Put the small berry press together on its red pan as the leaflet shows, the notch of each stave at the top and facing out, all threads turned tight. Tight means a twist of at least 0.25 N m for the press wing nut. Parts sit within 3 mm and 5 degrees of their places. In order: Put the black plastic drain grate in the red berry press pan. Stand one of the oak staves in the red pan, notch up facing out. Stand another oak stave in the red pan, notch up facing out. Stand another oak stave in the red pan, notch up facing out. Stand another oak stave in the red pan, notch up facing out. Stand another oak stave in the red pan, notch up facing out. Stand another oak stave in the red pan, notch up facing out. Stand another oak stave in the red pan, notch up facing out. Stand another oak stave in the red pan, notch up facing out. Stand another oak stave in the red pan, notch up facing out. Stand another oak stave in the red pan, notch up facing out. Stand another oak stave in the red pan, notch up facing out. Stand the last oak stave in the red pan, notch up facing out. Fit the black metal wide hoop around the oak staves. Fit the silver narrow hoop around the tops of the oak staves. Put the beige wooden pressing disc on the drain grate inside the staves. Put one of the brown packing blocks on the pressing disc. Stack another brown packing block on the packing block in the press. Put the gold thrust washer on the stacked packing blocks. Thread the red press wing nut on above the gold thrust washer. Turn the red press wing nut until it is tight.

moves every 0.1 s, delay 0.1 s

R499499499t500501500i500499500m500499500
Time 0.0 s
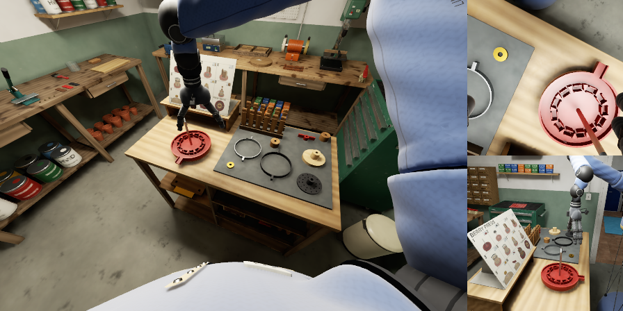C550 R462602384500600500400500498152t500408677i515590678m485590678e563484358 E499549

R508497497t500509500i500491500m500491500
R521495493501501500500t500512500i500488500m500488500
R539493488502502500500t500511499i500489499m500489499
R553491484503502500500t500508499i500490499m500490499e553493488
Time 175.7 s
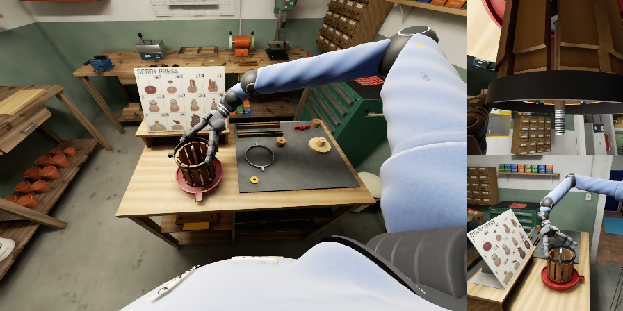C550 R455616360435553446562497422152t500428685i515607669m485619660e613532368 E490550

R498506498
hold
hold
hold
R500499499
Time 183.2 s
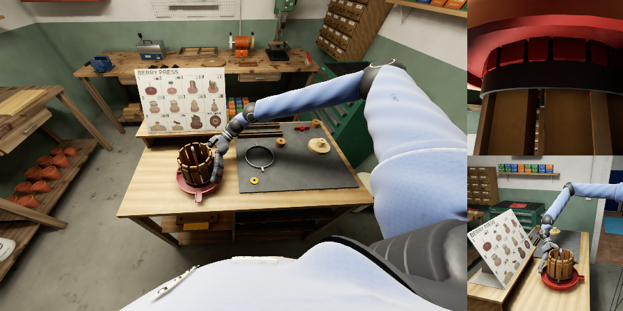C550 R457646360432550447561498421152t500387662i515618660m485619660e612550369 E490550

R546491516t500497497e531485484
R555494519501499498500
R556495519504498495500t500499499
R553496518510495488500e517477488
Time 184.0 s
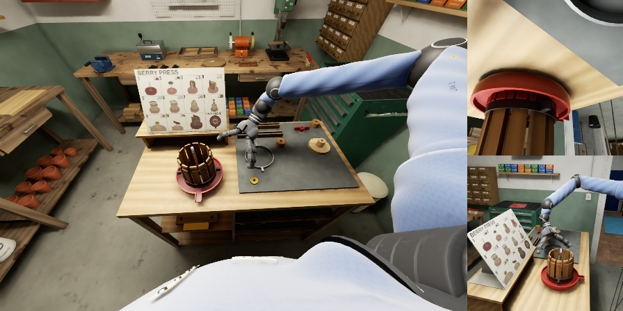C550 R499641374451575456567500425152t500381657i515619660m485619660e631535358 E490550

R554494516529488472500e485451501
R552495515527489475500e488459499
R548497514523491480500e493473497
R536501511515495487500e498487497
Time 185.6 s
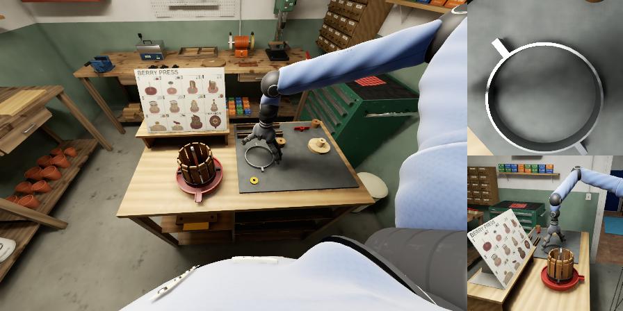C550 R532653384500600500582500442152t500399671i515603671m485602671e626521359 E490550

R499511498i500496503m500495502
R499503498i500497502m500496502
Rt500504502m500496502
Rt500501500m500501500
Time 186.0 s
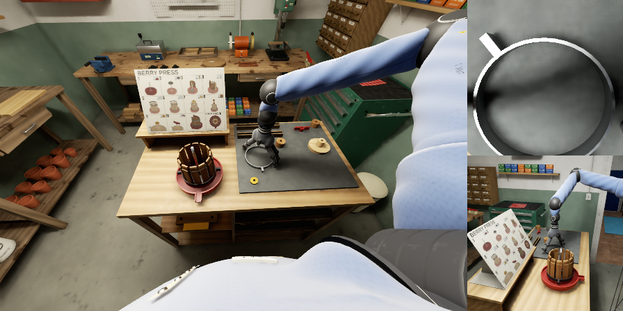C550 R532658384500600500582500442152t500402673i515598674m485597674e625523360 E490550

Rt500503501i500498501m500499500
Rt500500501i500499501m500500501
Rt500508503i500491504m500491504
Rt500510503i500489504m500490504
Rt500510502i500490503m500489503
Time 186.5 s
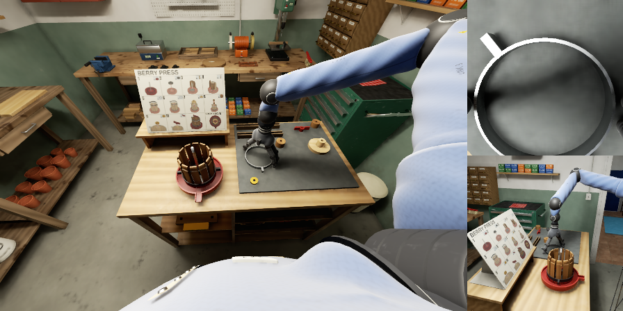C550 R532658384500600500582500442152t500408676i515592676m485592676e625523360 E490550

Rt500504500i500493501m500493501
Rt500490497i500499500m500495500
Rt500497500i500496501m500497501
Rt500507504i500492503m500494503
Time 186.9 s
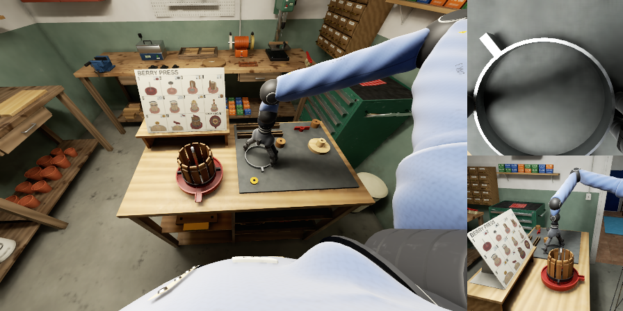C550 R532658384500600500582500442152t500407675i515585678m485583678e625523360 E490550

Rt500520507i500482503m500484503
hold
hold
R500498499
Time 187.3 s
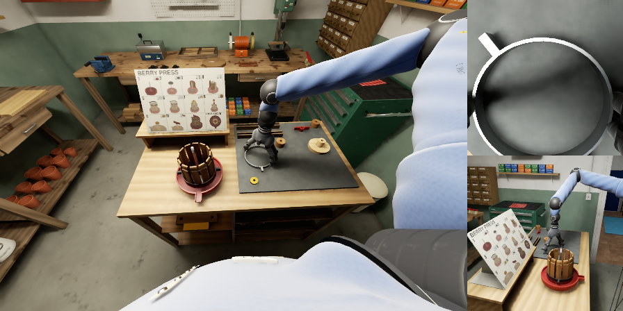C550 R532657384500600500582500442148t500410677i515581679m485580679e625523360 E490550

R499488499i500487503
R499474499
R498456498500504499500
R496444497500509500500e504471489
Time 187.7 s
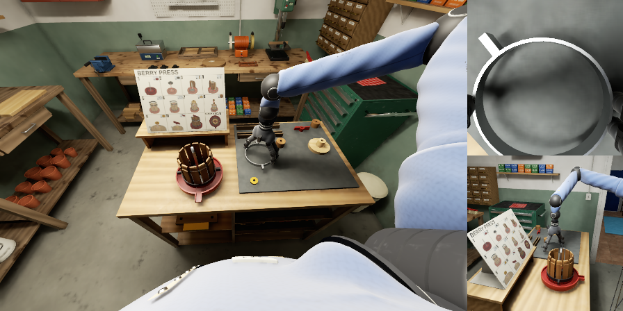C550 R532648384500600500580500440148t500410677i515581679m485580679e627518357 E490550

R490438495500516500500
R484438493499523499500
R474442489499529499500e487471499
R465447486499533500500e478472503
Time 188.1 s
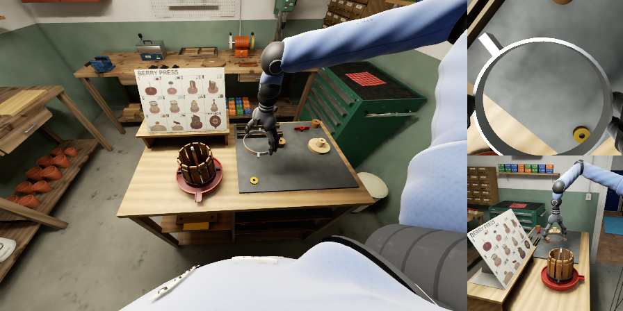C550 R527625382500600501562501422148t500410677i515581678m485581679e627508355 E490550

R456456483499534500500e469477509
R450464480499534500500e462477512
R446473478499533500500e451462508
R443479477500532500500e444452503
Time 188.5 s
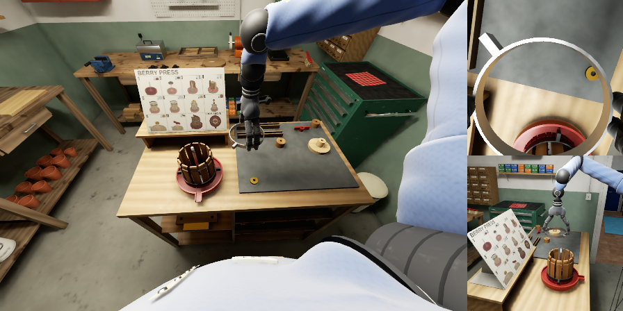C550 R509608375500600501516501401148t500410677i515581678m485581679e614496358 E490550

R441484476500529500500e444467506
R441487475499527500500e448486511
R442490477499525501500e449495513
R442490477499524501500e448497511
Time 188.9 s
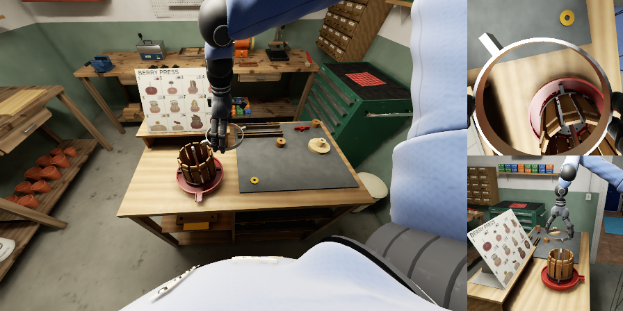C550 R481601364501600501469501405148t500410677i515581678m485581679e583480362 E490550

R441491476500521501500e447498509
R442494476500518501500e447501508
R454509481500512501500e456510510
R470526487500506501500e469520513
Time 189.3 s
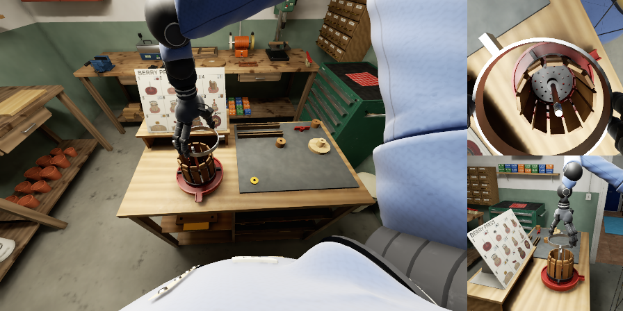C550 R460599356501600501446501416148t500410677i515581678m485581679e565478364 E490550

R487532494e483523512
R497526498
R500514499500500501500t500516505i500485503
R500504498
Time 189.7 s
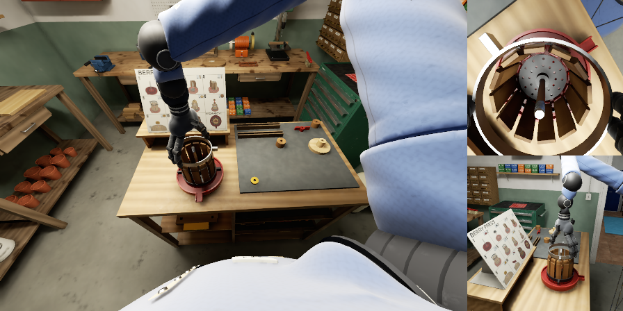C550 R455612354500600500443500418148t500410677i515581679m485581679e555485369 E490550

hold
hold
hold
R499501500
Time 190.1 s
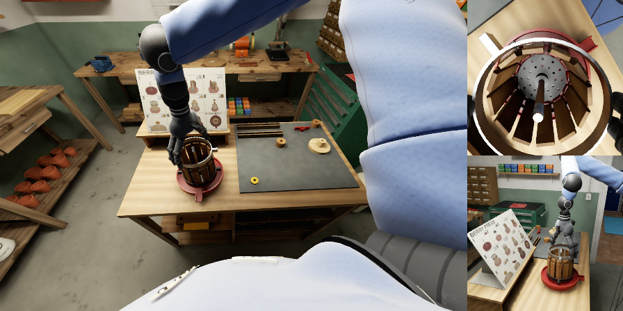C550 R455612354500600500443500418148t500410677i515581679m485580679e555487369 E490550

R499503501501500499500
R499504501
R499504501
R500504500501500500500
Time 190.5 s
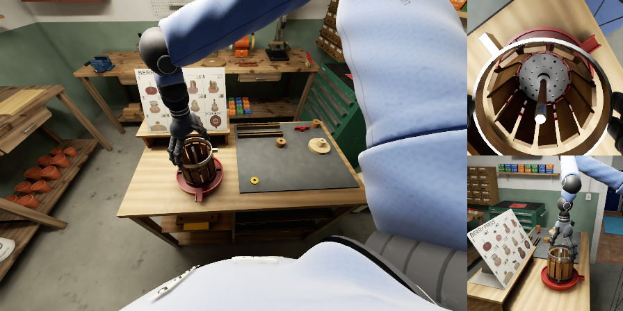C550 R455614355501600501443501418148t500410677i515581679m485580679e554487370 E490550

R500504499
R499504498
R499505499
R499505499
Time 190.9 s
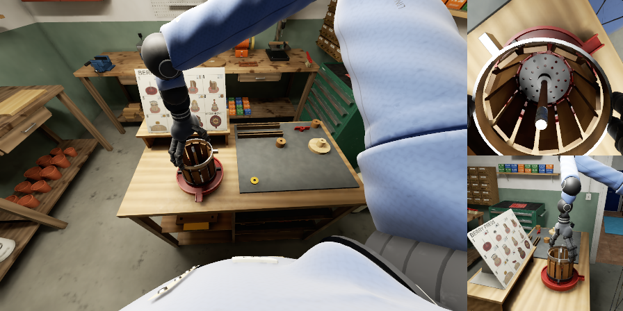C550 R455617355501600502443502418148t500410677i515581679m485580679e553489371 E490550

R499504499
R499504498
R499504498t500515505m500486503
R499505498
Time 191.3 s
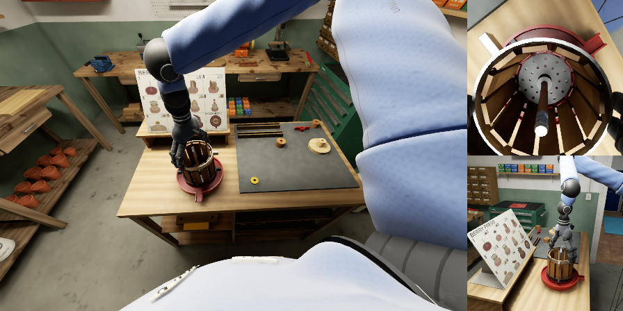C550 R455619355501600502443502418148t500410677i515581679m485580679e553491371 E490550

R499504499
R499504499
R499503499
R499499499
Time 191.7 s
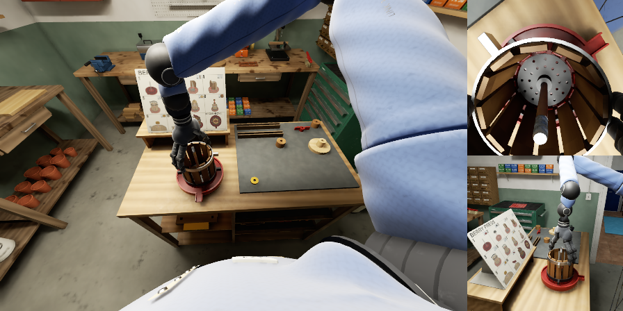C550 R455621355501600502443502418148t500409677i515580679m485580679e552492372 E490550

hold
R499499499
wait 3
Rt500514505i500487503m500488503
Rt500506502i500494501m500495501
Rt500499500i500501500m500501500
Rt500498500i500502500m500502500
Rt500498499i500503500m500503500
Rt500497498i500504500m500504500
Rt500495497i500510499m500510499
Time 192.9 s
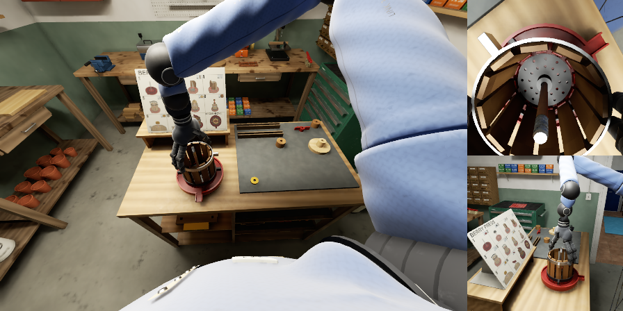C550 R455621355501600502443502418152t500406676i515583678m485582679e552492372 E490550

Rt500496498i500509498m500509498
Rt500501500
Rm500502499
Rt500502501
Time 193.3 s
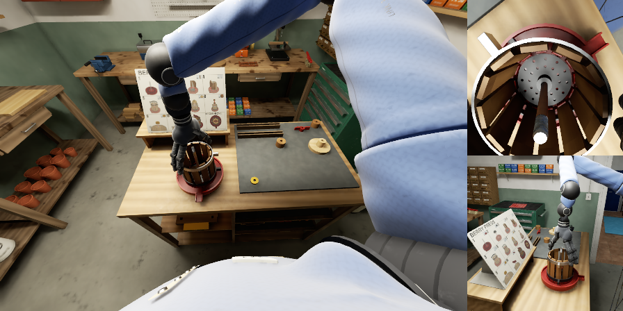C550 R455621355501600502443502418152t500405674i515593676m485593677e552492372 E490550

R499497498
R499494498m500501500
R499489499
R499484499
R499478499
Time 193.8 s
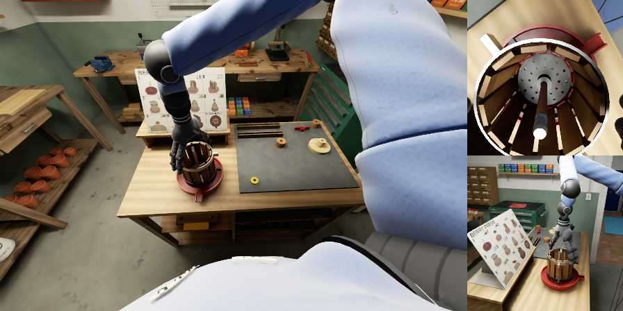C550 R455619355501600502443502418152t500405675i515593676m485594677e553491371 E490550

R500475498
R499481499
R499491499
hold
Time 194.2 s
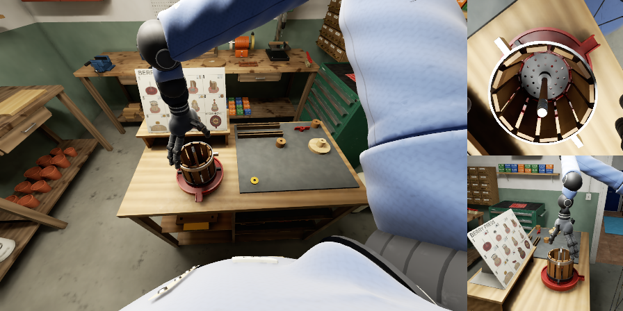C550 R455609355500600502443502418152t500405675i515593676m485594677e555486369 E490550

hold
hold
R499499498
hold
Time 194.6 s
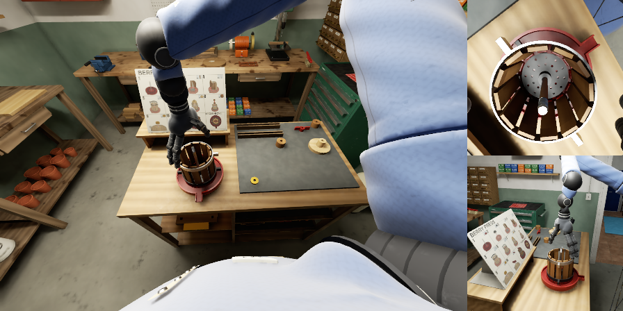C550 R455610355501600502443502418152t500405675i515593676m485594677e555486369 E490550

R499500498
hold
hold
hold
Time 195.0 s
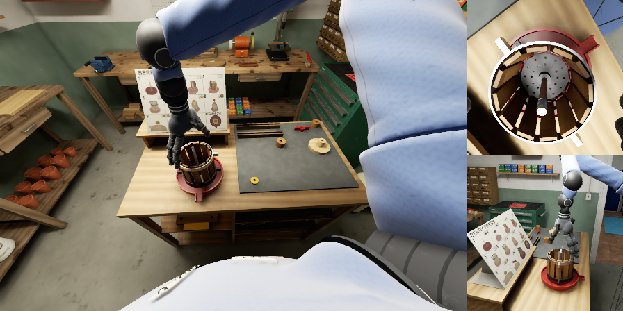C550 R455610355501600502443502418152t500405675i515593676m485594677e555486369 E490550

R506488500t500508502i500495502m500492502e509492496
R515480503t500514502i500489502m500486502
R534487508m500489501
R552501513t500511500i500487500m500489500e554505496
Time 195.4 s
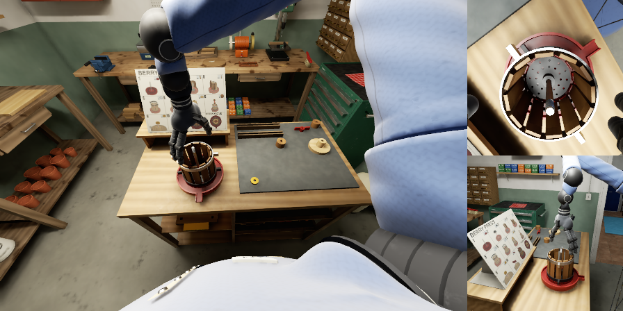C550 R460605356500600502443502418146t500415677i515586678m485583679e559483367 E490550

R562508517500501500500t500507500i500489500m500490500e562508494
R563510517t500506500i500489500m500489500e563511492
R561510516500501499500t500505500i500489500m500490500e562514491
R561509516t500506500i500489500m500490500e561514487
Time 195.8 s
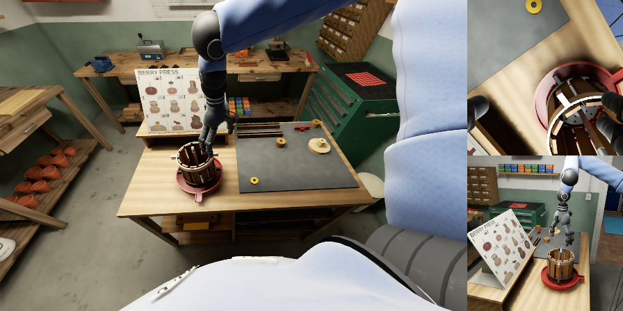C550 R489609364500600502442501418121t500426677i515570678m485569679e590487363 E490550

R561509516500501499500t500507500i500489500m500489500e561514483
R561509516500502499500t500508500i500489500m500489500e559515481
R562509516t500508500i500489500m500489500e560516478
R562509516500501499500t500508500i500489500m500489500e559517475
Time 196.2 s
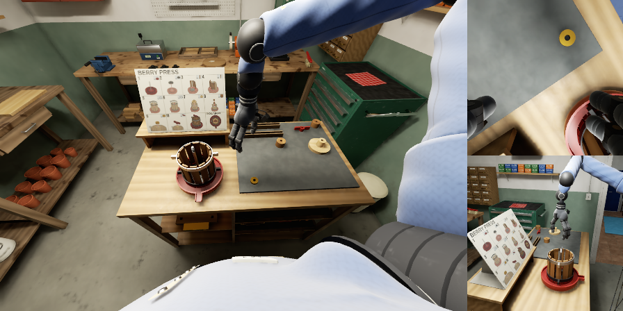C550 R516614372500600501441501419099t500435677i515556678m485556678e617493355 E490550

R562510516500501499500t500508500i500488500m500489500e555519473
R562510517500502499500t500509500i500488500m500488500e552520472
R562509517t500509500i500488500m500488500e549520470
R562508517t500509500i500495500m500495500e546520469
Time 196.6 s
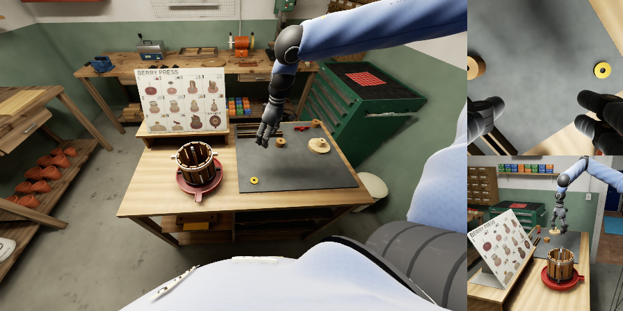C550 R540618378500600500440500420078t500444677i515544678m485544679e634499346 E490550

R562509517501501499500t500511500i500495500m500495500e543521468
R562509517501502499500t500511500e539521468
R562509517t500501499m500497499e535521469
R562509517500501499500t500505499i500494499m500494499e532521470
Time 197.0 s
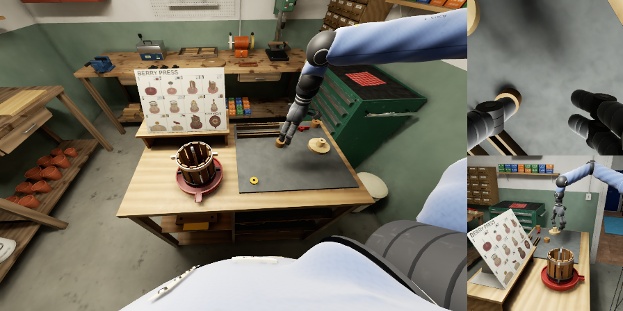C550 R570623387500600500438500421059t500456677i515538678m485538678e656510328 E490550

R561509517t500502500i500499500m500499500e528520472
R562508518501502499500t500509499i500495499m500496499e523518474
R562508518t500503500i500502500m500503500
R562508517
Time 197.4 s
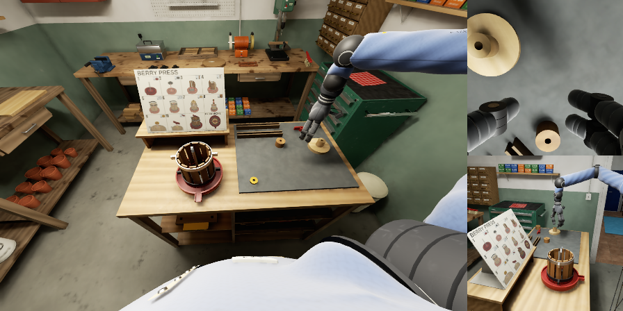C550 R594627393499600499437499422051t500461676i515534678m485534678e665516319 E490550

R561508517e514514482
R557509516500501498500i500502500
R542509513
R526510508
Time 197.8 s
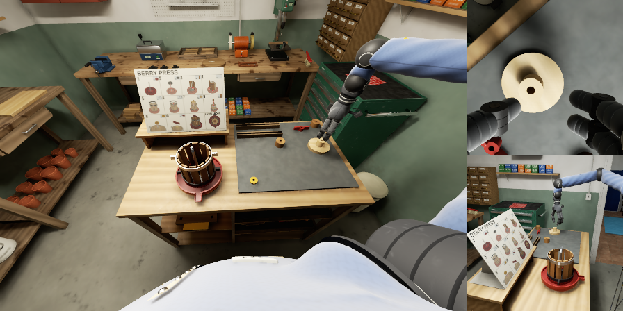C550 R619632400499600499436498423054t500461676i515537678m485537678e672522310 E490550

R511505504
hold
hold
hold
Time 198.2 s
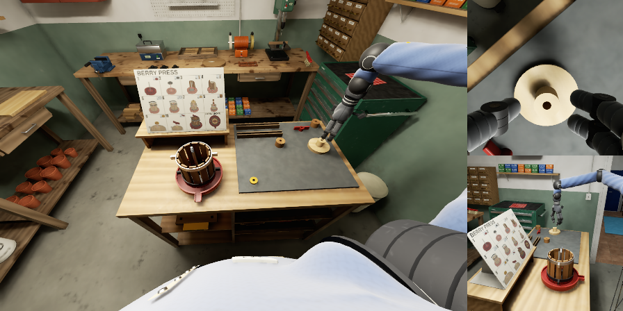C550 R624635402500600499436500423054t500461676i515537678m485537678e673524309 E490550

hold
R499499499
hold
R498498500
hold
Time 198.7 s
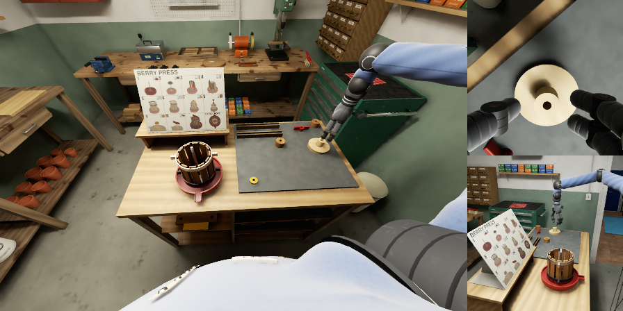C550 R624635402501600499436500423054t500461676i515537678m485537678e673524309 E490550

hold
hold
R495506500501500500500
R492515502
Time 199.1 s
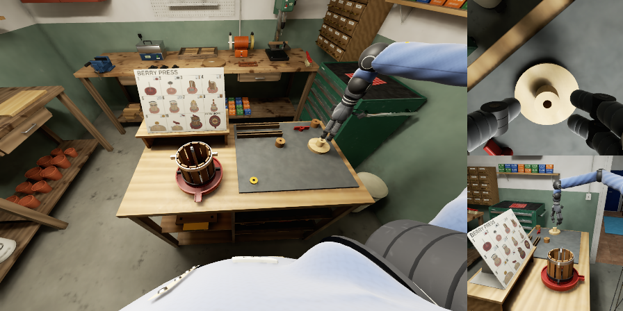C550 R623635402501600499436500423054t500461676i515537678m485537678e673524310 E490550

R492519502
R494519502e496503508
R496517500501500501500
R498514499
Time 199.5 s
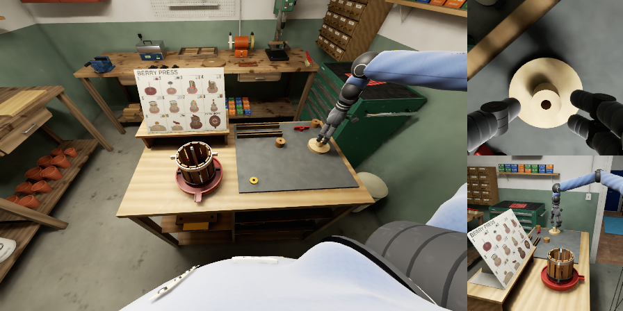C550 R620644403501600500436500423054t500461676i515537678m485537678e671526313 E490550

R500508498
hold
R499499498
hold
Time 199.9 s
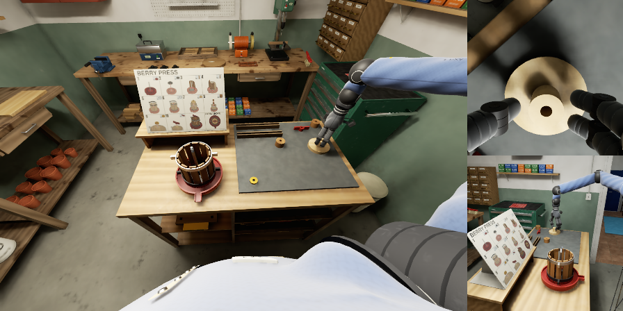C550 R620647403500600500436500423054t500461676i515537678m485537678e671527313 E490550

hold
R499498499
R499497499
hold
hold
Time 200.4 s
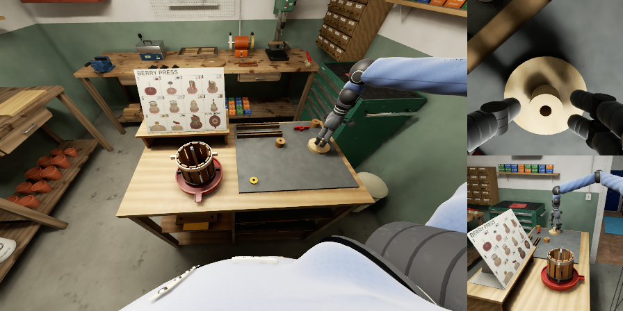C550 R620647403500600501436500423054t500461676i515537678m485537678e671527313 E490550

R500498498
hold
hold
Rt500508500i500492500m500492500
Rt500512500i500488500m500488500
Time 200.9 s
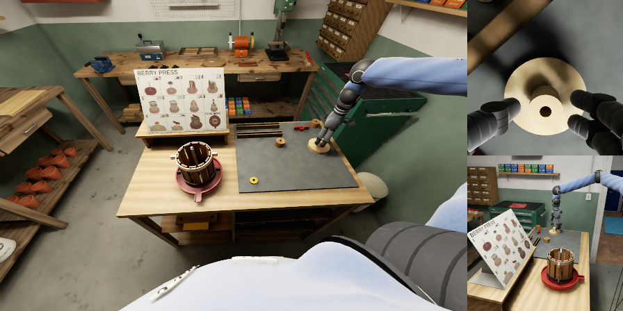C550 R620647403500600501436500423054t500461676i515537678m485537678e671527313 E490550

Rt500512500i500488500m500488500
R499498499t500512500i500488500m500488500
Rt500500499i500501500m500501500
Rt500503498i500499499m500499499
